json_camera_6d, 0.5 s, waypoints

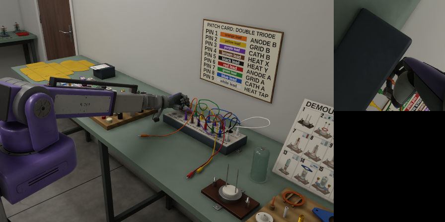R 127 -15 1509, 95 27 -15, 24 -36 90, 0, tips 18 38 103, 19 58 104, 7 32 70, -8 29 64, -17 30 57. Base. Camera 708, 1 -90 -43
{"arm": {"position": [0.127, -0.015, 1.509], "rotation": [-0.194, 0.890, 0.412, 0.244, -0.363, 0.899], "gripper": 0.000, "thumb": [0.018, 0.038, 0.103], "index": [0.019, 0.058, 0.104], "middle": [0.007, 0.032, 0.070], "ring": [-0.008, 0.029, 0.064], "little": [-0.017, 0.030, 0.057]}, "base": [0.000, 0.000, 0.000]}

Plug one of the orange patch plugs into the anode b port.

{"arm": {"position": [0.127, -0.036, 1.498], "rotation": [-0.193, 0.891, 0.412, 0.244, -0.363, 0.899], "gripper": 0.000, "thumb": [0.019, 0.042, 0.101], "index": [0.020, 0.055, 0.102], "middle": [0.007, 0.032, 0.072], "ring": [-0.008, 0.030, 0.064], "little": [-0.016, 0.030, 0.059]}, "base": [0.000, 0.000, 0.000]}
